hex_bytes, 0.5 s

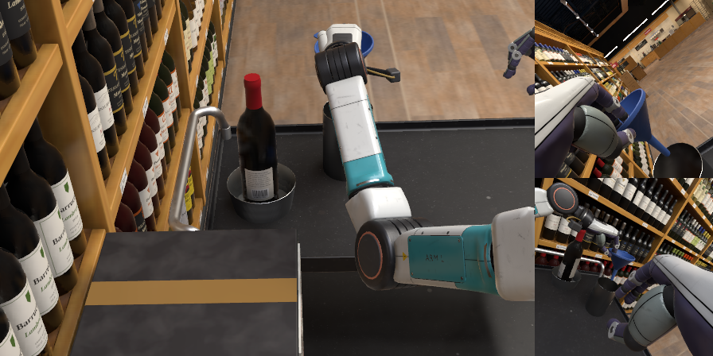R 396 640 1069, -45 89 7, -68 -39 62, 30, tips 15 25 122, 24 70 123, 6 70 123, -8 32 78, -18 32 70. L 118 675 1213, 5 82 57, -7 57 -82, 0, tips 16 -43 121, 22 -57 121, 6 -54 122, -8 -29 64, -17 -32 56. Camera 876, -3 61 79, 100 5 0

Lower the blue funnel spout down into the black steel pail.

800800800800800800AB98008008008008008008008008008008008008008008007FC84A875800800800FFF800800800800800800800800800800800800800800800
